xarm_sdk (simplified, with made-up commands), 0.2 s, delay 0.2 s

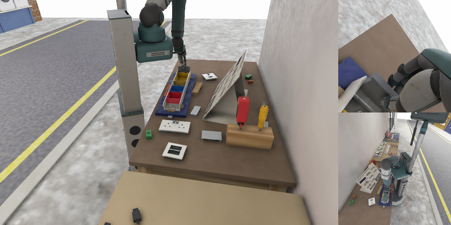R 329 309 89, 18 -7 -98, 47 88 2, 9, tips 15 34 124, 23 58 126, 6 58 125. Base. Camera -164 -1141 688, 21 81 -54, 96 -27 -3
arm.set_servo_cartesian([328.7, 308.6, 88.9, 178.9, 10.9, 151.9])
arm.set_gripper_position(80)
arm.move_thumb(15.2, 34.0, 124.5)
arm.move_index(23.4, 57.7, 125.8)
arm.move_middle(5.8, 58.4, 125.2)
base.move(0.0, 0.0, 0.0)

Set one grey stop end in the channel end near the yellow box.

arm.set_servo_cartesian([328.7, 309.0, 69.9, 178.9, 10.8, 152.0])
arm.set_gripper_position(0)
arm.move_thumb(16.0, 41.9, 122.4)
arm.move_index(22.6, 53.1, 124.4)
arm.move_middle(6.3, 55.2, 123.9)
